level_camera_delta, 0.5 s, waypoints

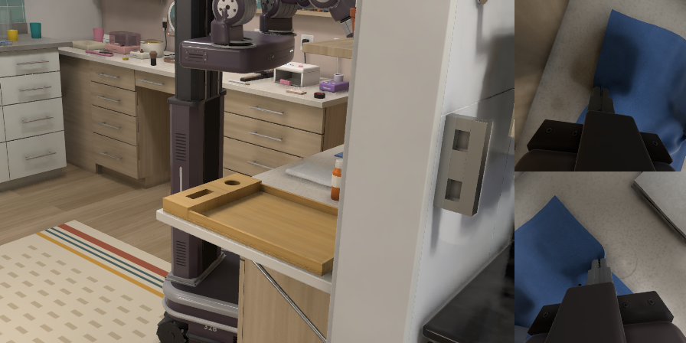R 369 465 1487, 14 88 -46, -95 -1 -30, 3. L 506 466 1636, 38 90 -22, -49 0 -87, 3. Base. Camera 1311, 1 32 95, 100 -4 0

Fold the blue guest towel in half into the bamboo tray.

R489461513500500500498 L485459515500500500497 B500500500
